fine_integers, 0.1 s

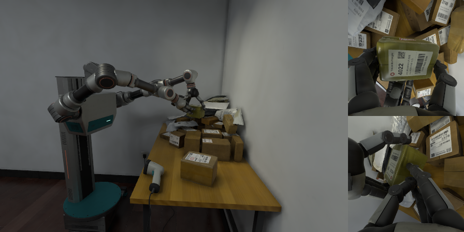R 746 144 275, 49 73 -49, 23 -64 -73, 0, tips 0 25 136, 23 9 155, 0 33 156, -23 9 155. L 771 182 267, 20 5 -98, 95 -26 18, 115, tips 0 71 145, 23 -60 147, 0 -61 147, -23 -63 147. Base. Camera 987 -1008 474, -29 93 -21, 95 30 2
74612,14392,27524,-21586,94,-7045,0,0,2520,13564,2303,937,15497,0,3310,15603,-2303,937,15545,77150,18202,26721,24129,18600,2948,11450,0,7072,14522,2303,-5996,14677,0,-6148,14704,-2303,-6265,14654,0,0,0

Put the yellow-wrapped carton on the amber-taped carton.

74615,14451,27533,-21569,86,-7049,0,0,3130,12997,2303,733,15438,0,1862,15571,-2303,901,15512,77151,18202,26821,24140,18588,2967,9982,0,5147,15022,2303,-4624,14791,0,-4855,14883,-2303,-4771,14853,3,-13,-1
